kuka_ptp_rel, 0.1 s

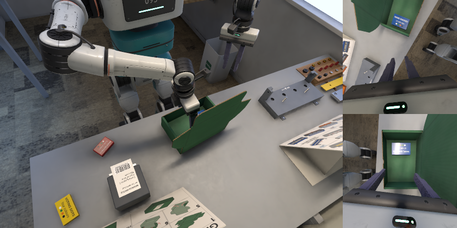R joints 99 19 -107 91 -78 66 -16, 469 -8 130, 1 19 -98, 99 -10 -1, 103. L joints 123 63 -115 129 -83 81 5, 382 257 211, 14 1 -99, -84 -53 -12, 35. Torso joints 386. Base. Camera 777 -290 749, -46 31 -83, 49 87 6

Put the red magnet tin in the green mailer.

R: PTP_REL {A1 0.42, A2 4.21, A3 -0.56, A4 2.61, A5 -0.41, A6 0.33, A7 0.19}
R: GRIP(100.1)
L: PTP_REL {A1 -0.01, A2 0.04, A3 -0.01, A4 -0.02, A5 -0.01, A6 -0.01, A7 -0.05}
